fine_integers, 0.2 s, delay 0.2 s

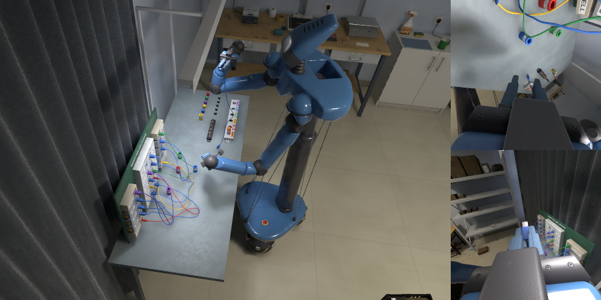R 422 -111 706, 58 81 -10, 81 -58 3, 15. L 533 83 180, -2 -69 -73, 36 -68 64, 32. Base. Camera 766 1453 1686, -17 -68 -71, -98 20 5
42216,-11073,70579,-17441,-9279,-15975,1471,53262,8261,18021,23532,4253,-1970,3171,0,0,0

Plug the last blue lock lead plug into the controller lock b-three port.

44124,-12648,71521,-17713,-8437,-16226,0,55064,1110,15045,22799,6410,-7079,3171,-8,9,0
